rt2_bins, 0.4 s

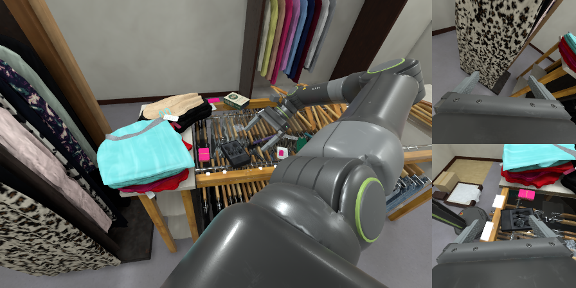R 304 -580 131, 35 67 -66, 88 -47 0, 110. L 550 286 30, 76 -43 -49, -31 -90 32, 110. Camera 103 -67 634, 43 -56 -71, -79 -61 0

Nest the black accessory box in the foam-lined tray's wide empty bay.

0 128 126 129 128 128 128 0 128 128 128 128 128 128 0
